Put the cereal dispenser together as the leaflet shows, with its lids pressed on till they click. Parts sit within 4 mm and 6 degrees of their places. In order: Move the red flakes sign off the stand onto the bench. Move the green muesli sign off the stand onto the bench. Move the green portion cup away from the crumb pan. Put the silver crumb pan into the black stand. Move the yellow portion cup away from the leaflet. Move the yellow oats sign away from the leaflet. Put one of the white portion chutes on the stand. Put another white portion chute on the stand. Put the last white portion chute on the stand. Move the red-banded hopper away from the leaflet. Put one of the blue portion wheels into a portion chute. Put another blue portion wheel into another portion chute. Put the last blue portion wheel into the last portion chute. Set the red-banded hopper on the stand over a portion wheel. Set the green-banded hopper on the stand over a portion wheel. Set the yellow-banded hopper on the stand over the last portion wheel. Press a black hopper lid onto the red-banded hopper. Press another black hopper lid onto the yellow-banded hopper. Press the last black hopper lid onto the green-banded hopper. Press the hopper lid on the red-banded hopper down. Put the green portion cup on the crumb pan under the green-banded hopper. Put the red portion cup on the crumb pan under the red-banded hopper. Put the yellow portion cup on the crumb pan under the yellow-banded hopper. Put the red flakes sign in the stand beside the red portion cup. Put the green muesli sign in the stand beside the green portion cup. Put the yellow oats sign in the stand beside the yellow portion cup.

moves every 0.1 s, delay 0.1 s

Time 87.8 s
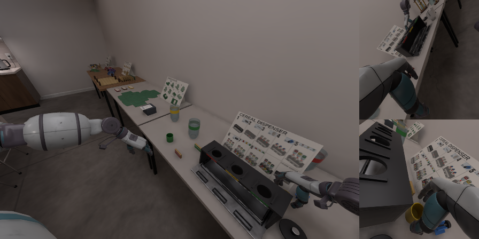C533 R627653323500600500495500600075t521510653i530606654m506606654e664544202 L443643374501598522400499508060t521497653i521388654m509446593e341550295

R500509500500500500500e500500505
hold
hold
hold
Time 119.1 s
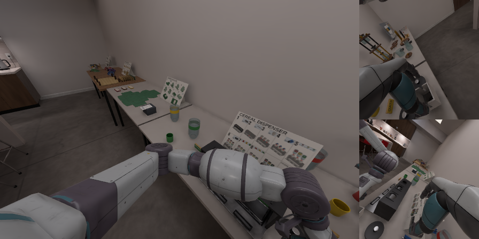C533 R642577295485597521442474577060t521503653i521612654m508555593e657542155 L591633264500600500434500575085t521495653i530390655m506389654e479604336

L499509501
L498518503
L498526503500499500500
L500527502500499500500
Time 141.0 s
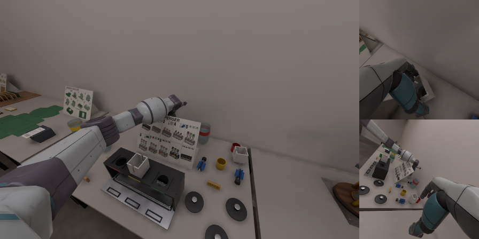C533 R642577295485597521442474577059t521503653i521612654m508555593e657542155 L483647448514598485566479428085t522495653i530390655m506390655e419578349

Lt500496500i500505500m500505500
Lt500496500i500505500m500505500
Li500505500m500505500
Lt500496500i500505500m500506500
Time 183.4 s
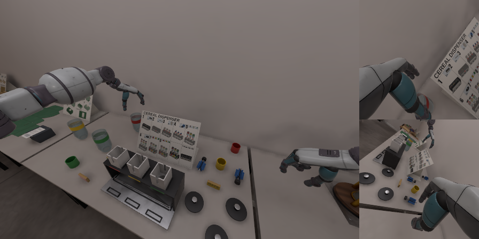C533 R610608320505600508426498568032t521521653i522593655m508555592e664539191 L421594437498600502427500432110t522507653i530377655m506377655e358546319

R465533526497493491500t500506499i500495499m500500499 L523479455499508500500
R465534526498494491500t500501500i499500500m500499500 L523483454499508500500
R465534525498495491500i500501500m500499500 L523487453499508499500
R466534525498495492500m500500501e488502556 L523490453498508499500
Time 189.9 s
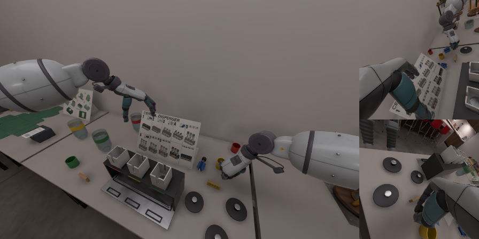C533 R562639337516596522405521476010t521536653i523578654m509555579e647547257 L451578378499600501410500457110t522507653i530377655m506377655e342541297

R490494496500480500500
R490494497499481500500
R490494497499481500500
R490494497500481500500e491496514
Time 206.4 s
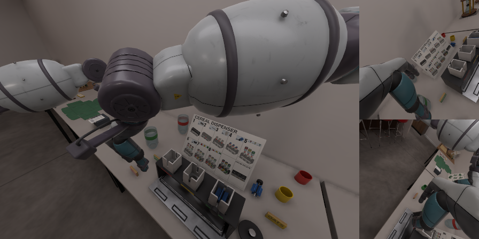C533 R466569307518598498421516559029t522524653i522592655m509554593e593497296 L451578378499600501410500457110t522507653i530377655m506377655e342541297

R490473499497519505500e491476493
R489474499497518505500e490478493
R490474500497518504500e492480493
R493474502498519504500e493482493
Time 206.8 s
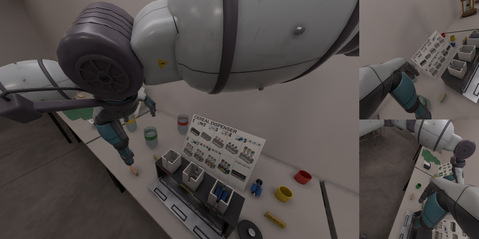C533 R462559307510599490436514576029t522524653i522592655m509554593e589490294 L451578378499600501410500457110t522507653i530377655m506377655e342541297

R498476506498519504500e496484492
R503478509497518504500e500485491
R509482512497518503500
R514486515497519503500
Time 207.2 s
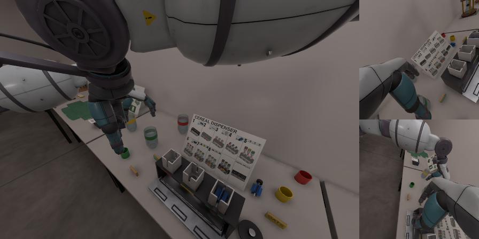C533 R461549309501599485458514590029t522524653i522592655m509554593e588483291 L451578378499600501410500457110t522507653i530377655m506377655e342541297

R517493516497519503500
R518496517497519502500
R518499516497519502500
R518501515497519502500
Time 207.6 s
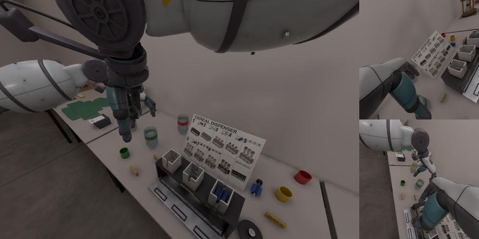C533 R468546316492598481484518597029t522524653i522592655m509554593e592480287 L451579378499600501410500457110t522507653i530377655m506377655e342541297

R518502514497518501500e506495493
R518502514497518501500e505493492
R518503514497519501500
R518504514497519501500
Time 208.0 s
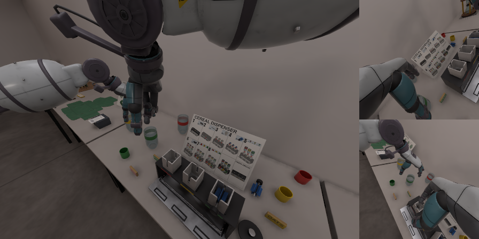C533 R476547322482596479514523596029t522524653i522592655m509554593e595478284 L451578378499600501410500457110t522507653i530377655m506377655e342541297

R518505513496519500500
R517505513496519500500
R516505512497519500500
R517505512497519500500e499494496
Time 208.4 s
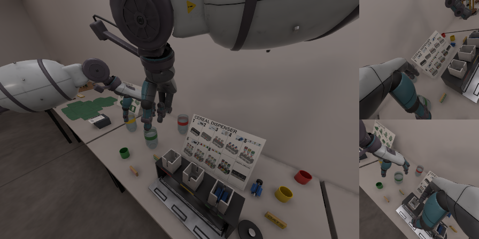C533 R483549328475595480540529587029t522524653i522592655m509554593e596478283 L451578378499600501410500457110t522507653i530377655m506377655e342541297

R517505512497519500500
R517505512497519500500
R516505512497519500500
R516505512496519499500
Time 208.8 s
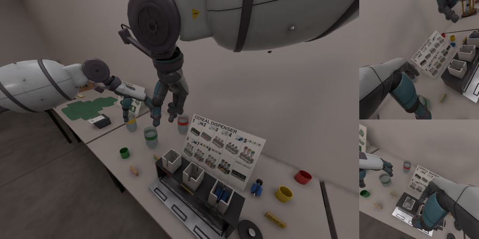C533 R490551333469594483562533571029t522524653i522592655m509554593e597477282 L451578378499600501410500457110t522507653i530377655m506377655e342541297

R516504512496518499500
R516504511497518500500
R516505511497519500500e498497499
R516505511496519499500
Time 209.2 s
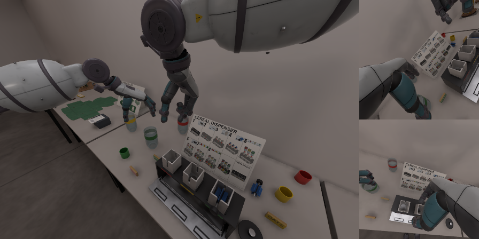C533 R496553338465593487577536552029t522524653i522592655m509554593e597477282 L451579378499600501410500457110t522507653i530377655m506377655e342541297

R516504511496519499500
R515505512497519500500
R515505512497519500500
R515505511496518499500
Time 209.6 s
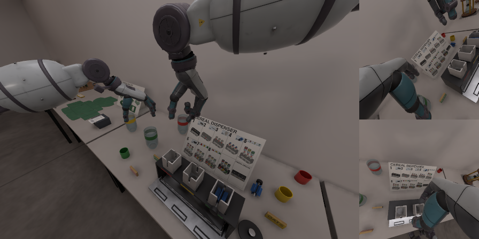C533 R503555343462592493589539523029t522524653i522592655m509554593e596477283 L451579378499600501410500457110t522507653i530377655m506377655e342541297

R515504511496519499500e495499502
R515505511497519500500e497499501
R515504511497519500500
R516504511496519500500
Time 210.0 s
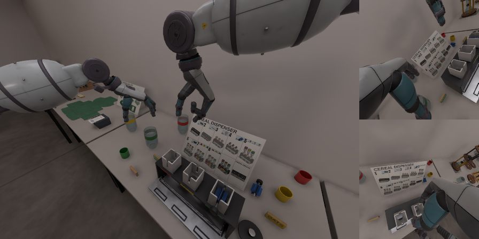C533 R509557348461592498592539499029t522524653i522592655m509554593e595477283 L451578378499600501410500457110t522507653i530377655m506377655e342541297

R516505511496518500500
R515506511497518500500
R515505511497519500500
R515504510497519500500e500503502
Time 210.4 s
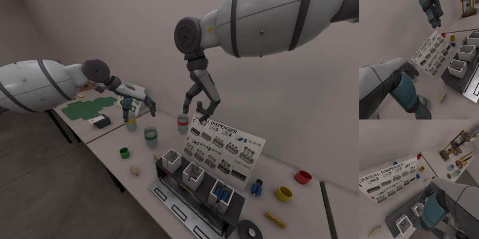C533 R515559353461592504588539472029t522524653i522592655m509554593e595479284 L451579378499600501410500457110t522507653i530377655m506377655e342541297

R515505511497519501500e500503502
R515505511497519501500
R516505511496519501500
R515504511497519501500
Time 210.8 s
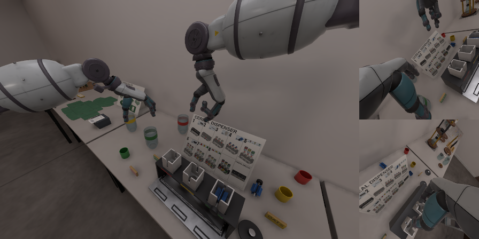C533 R522561358462592511576538447029t522524653i522592655m509554593e596481285 L451578378499600501410500457110t522507653i530377655m506377655e342541297

R515504512497519502500
R515505511497519502500
R516506511497518502500
R515505512497518502500e504506501
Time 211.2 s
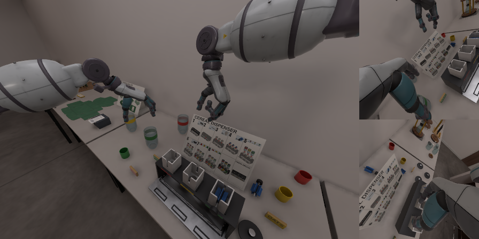C533 R528563363463591517557537426029t522524653i522592655m509554593e598484286 L451578378499600501410500457110t522507653i530377655m506377655e342541297

R516504512497519502500e504504500
R516505511498519502500
R516505511498519503500
R516506512497519503500
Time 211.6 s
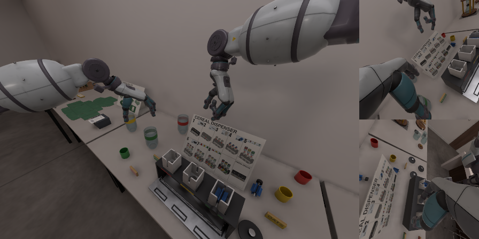C533 R536565369466591525529535411029t522524653i522592655m509554593e601488287 L451579378499600501410500457110t522507653i530377655m506377655e342541297

R516505512498519504500
R516505512498518504500
R517505512498518504500
R517504512498519504500e509507498
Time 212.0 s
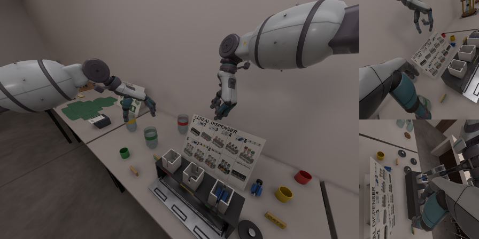C533 R542567373468590529506533406029t522524653i522592655m509554593e604492287 L451579378499600501410500457110t522507653i530377655m506377655e342541297

R517505513498519504500e509507497
R516506513498518504500e509508497
R517506513498518505500e511510497
R518505513499519505500e512509497
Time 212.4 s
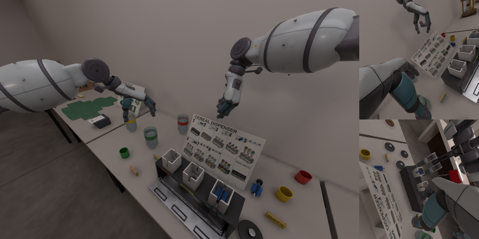C533 R550569380472589535474528408029t522524653i522592655m509554593e609496286 L451578378499600501410500457110t522507653i530377655m506377655e342541297

R519506513499519506500e513509495
R518506513499518506500e512510496
R518506513498518506500
R518505514498518506500
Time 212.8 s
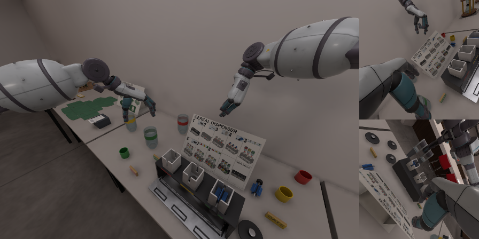C533 R557571385475588540451524416029t522524653i522592655m509554593e612499284 L451578378499600501410500457110t522507653i530377655m506377655e342541297

R519507514499518506500
R520507514499518506500
R520508513499518507500
R520509513499518507500
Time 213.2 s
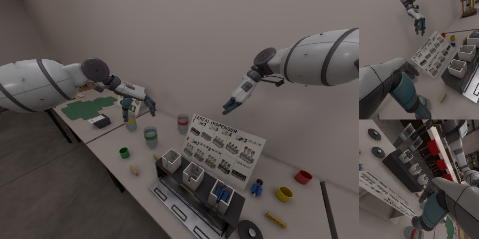C533 R565574391478588543429516432029t522524653i522592655m509554593e617504283 L451578378499600501410500457110t522507653i530377655m506377655e342541297

R521511513499518507500
R520512513498518507500
R521514512498518508500
R521515511498518508500e513513491
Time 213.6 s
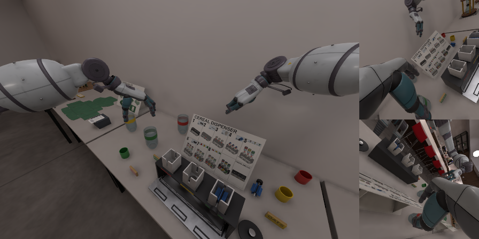C533 R575579397482587546410504456029t522524653i522592655m509554593e624511280 L451578378499600501410500457110t522507653i530377655m506377655e342541297

R521519509498517508500e513514491
R520517508499516507500e512512493
R513515504499510504500e509511494
R505503502
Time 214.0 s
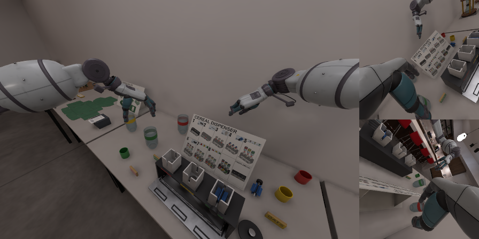C533 R582586401483587547403494476029t522524653i522592655m509554593e628517278 L451578378499600501410500457110t522507653i530377655m506377655e342541297

R500500499500501500500
hold
hold
hold
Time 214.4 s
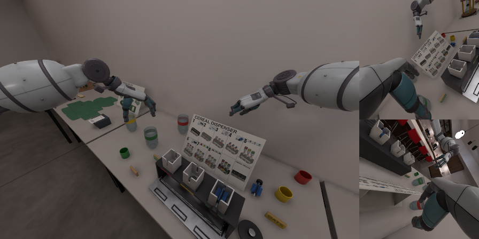C533 R583586401484587547403494477029t522524653i522592655m509554593e629517277 L451579378499600501410500457110t522507653i530377655m506377655e342541297

hold
R508511502499507503500
R515521503497514506500
R519530501496517508500
R518530499496517508500
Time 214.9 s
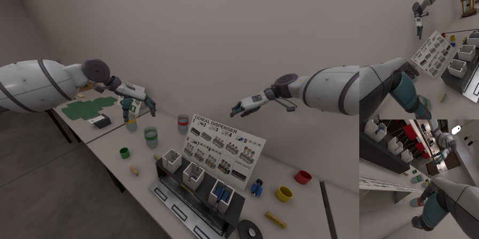C533 R586591402485587547401490487029t522524653i522592655m509554593e631520276 L451579378499600501410500457110t522507653i530377655m506377655e342541297

R516533496496518508500
R514534494495518507500
R511536491494517507500
R511537489494517506500e511510489
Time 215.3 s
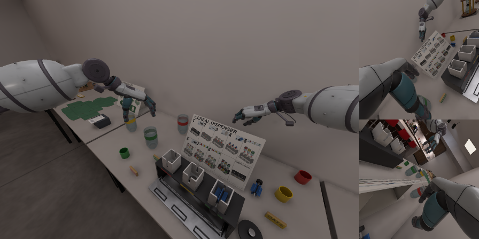C533 R593606400487589543404478516029t522524653i522592655m509554593e638529270 L451579378499600501410500457110t522507653i530377655m506377655e342541297

R511540488493517506500
R511543487492517505500
R511546487492516505500
R510547487492515504500
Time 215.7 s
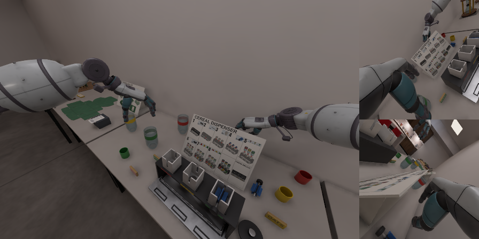C533 R597623394489593536413474542029t522524653i522592655m509554593e641533266 L451578378499600501410500457110t522507653i530377655m506377655e342541297

R509545488493512503500
R507539491495508501500
R504531495497504500500
R501522499
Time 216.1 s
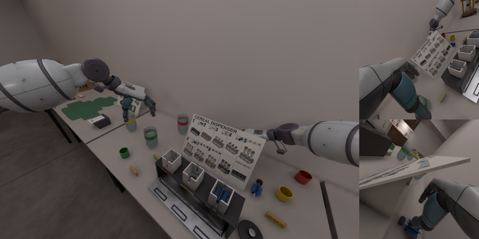C533 R601642390491595529422475557029t522524653i522592655m509554593e641541266 L451578378499600501410500457110t522507653i530377655m506377655e342541297

R500512500
hold
hold
hold
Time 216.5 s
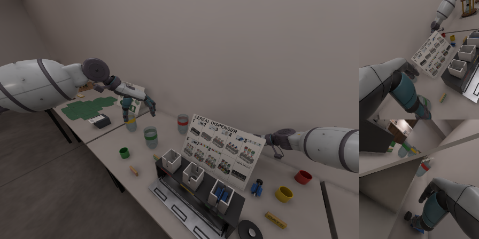C533 R601646390491595528422475558029t522524653i522592655m509554593e641543266 L451578378499600501410500457110t522507653i530377655m506377655e342541297

hold
hold
R500510500
R500520500
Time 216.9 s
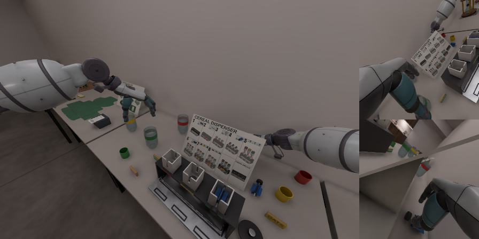C533 R601646390491595529422475557029t522524653i522592655m509554593e641543266 L451578378499600501410500457110t522507653i530377655m506377655e342541297

R499528500500499500500
R500527501
R500524500
R500518500
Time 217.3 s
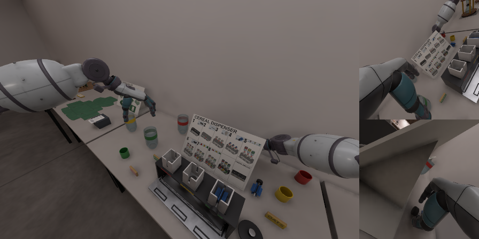C533 R601658390491595528421476557029t522524653i522592655m509554593e639553268 L451578378499600501410500457110t522507653i530377655m506377655e342541296

R499509500
hold
hold
hold
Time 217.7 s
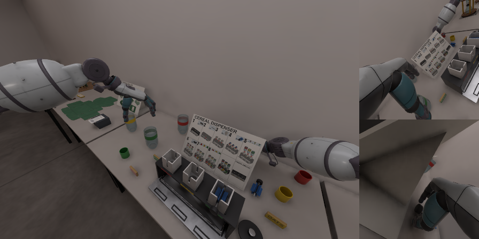C533 R601660390491595528421476557029t521524653i522592655m509554593e639554269 L451578378499600501410500457110t522507653i530377655m506377655e342541297

Rt501501501i500498500
R501502500501500500500t501505500i501495500
Ri501495500
R500502500t501505500i501495500
Rt500504500i500495500
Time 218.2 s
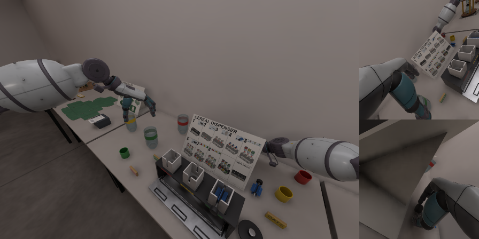C533 R601660390491595529421476557022t521528653i523587655m509554593e639554268 L451578378499600501410500457110t522507653i530377655m506377655e342541297

Ri500495500
Rt500503500i500495500
Rt501504500i501495500
Ri501495500
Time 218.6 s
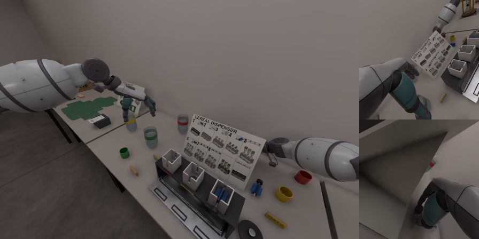C533 R601661390491595529421475557016t521531653i523582655m509554593e639554268 L451578378499600501410500457110t522507653i530377655m506377655e342541297

Rt500504500i500495500
Rt501500500i500499500
Rt501508498i501491497m500500498
Rt502517495i503483494m500499496
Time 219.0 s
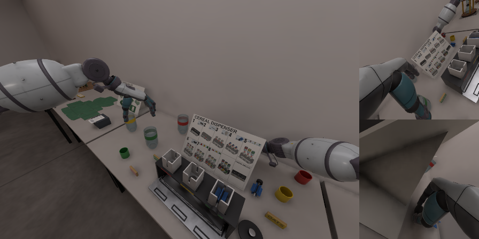C533 R601661390491595529421475557012t521534653i523579655m509554592e639555268 L451578378499600501410500457110t522507653i530377655m506377655e342541297

Rt502523493i504478492
Rm500500496
Ri503479493m500500496
Rt502522494m500500496
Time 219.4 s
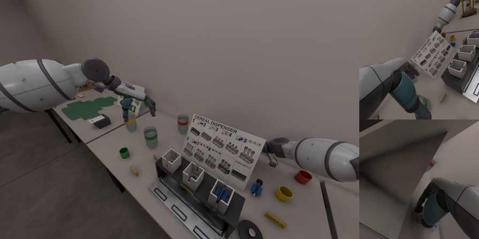C533 R601661390491595529421475557010t521535653i524578654m509554588e639555268 L451578378499600501410500457110t522507653i530377655m506377655e342541297

Rm500500496
hold
R500498500m500500496 L500498500
R501488500 L501488499
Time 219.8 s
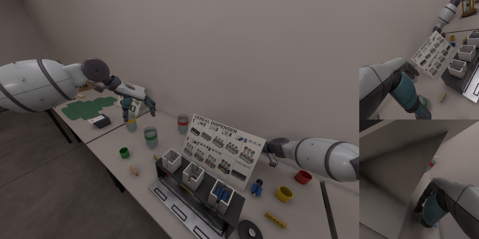C533 R601660390491595529421475557010t521535653i523578654m509554583e639555268 L451578378499600501410500457110t522507653i530377655m506377655e342541297

R501475500500500501500 L502475499
R502460498m500501498 L500461499
R503452495 L497453499
R505445494 L496453499
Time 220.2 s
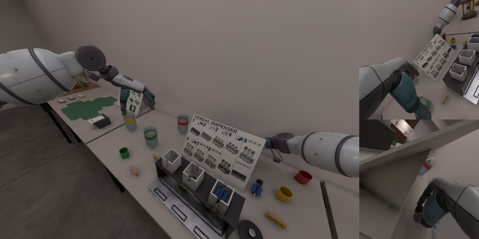C533 R602646389490595530422474557010t521536653i523578654m509555580e642544265 L451563378499600502410500456110t522507653i530377655m506377655e343540299

R505444493m500501499 L497459499
R505443493 L498469500
R505445492500499500500e504458485 L499477500
R505451492504495499500 L500489500
